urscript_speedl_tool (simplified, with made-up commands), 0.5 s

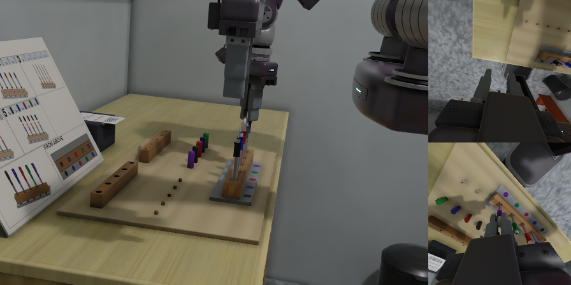R 100 235 1173, 0 100 0, 70 0 -71, 10. L 41 113 755, 0 100 0, 17 0 99, 34. Base. Camera 369, 2 25 97, 100 -9 0

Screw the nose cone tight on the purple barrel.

right: speedl(in_tool([0.000, -0.001, 0.000, -0.01, 0.01, 0.17]), a=5)
right: rq_move(254)
left: speedl(in_tool([0.000, 0.000, 0.000, 0.00, 0.00, 0.00]), a=5)
left: rq_move(163)
set_base([0.000, 0.000, 0.000])
